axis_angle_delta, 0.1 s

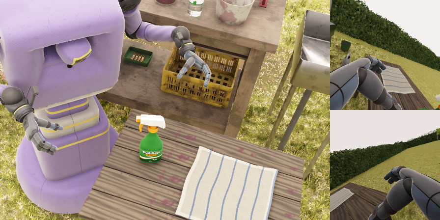R 446 -137 168, 51 71 -48, 85 -51 14, 83, tips 17 -11 104, 26 92 107, 7 92 107. L 406 394 202, 66 -64 -38, -69 -73 3, 83, tips 17 11 104, 26 -92 107, 7 -92 107. Camera 1265 -269 1184, -57 37 -73, 46 88 9

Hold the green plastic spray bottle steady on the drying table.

right position: 0.0 0.0 0.0; rotation: 0.32 -0.93 0.16 0.1
left position: 1.8 -2.0 -1.2; rotation: -0.63 0.72 0.31 4.1
